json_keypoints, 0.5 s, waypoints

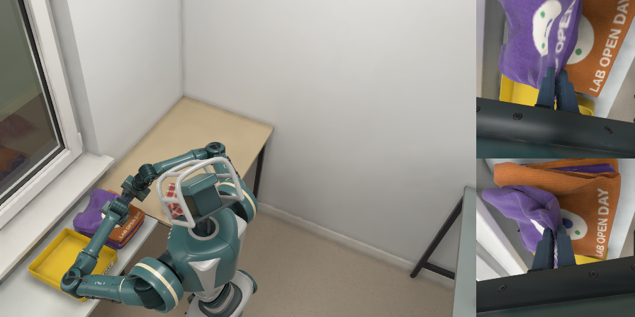R 518 -91 166, 40 29 -87, -86 -20 -47, 6. L 499 13 164, 49 -14 -86, -87 -18 -47, 5. Base. Camera -484 677 1649, 37 -61 -70, -81 -58 7
{"right": {"points": [469.9, -125.5, 269.9, 529.3, -88.0, 171.7, 506.7, -93.2, 159.5]}, "left": {"points": [440.0, 29.2, 267.5, 488.2, 10.4, 158.5, 509.8, 15.0, 170.1]}, "base": [0.0, 0.0, 0.000]}

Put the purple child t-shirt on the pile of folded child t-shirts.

{"right": {"points": [445.6, -130.1, 237.2, 504.9, -92.5, 139.0, 482.4, -97.7, 126.9]}, "left": {"points": [416.6, 24.6, 235.1, 467.2, 6.4, 127.4, 484.5, 10.1, 136.7]}, "base": [-0.1, 0.0, 0.000]}
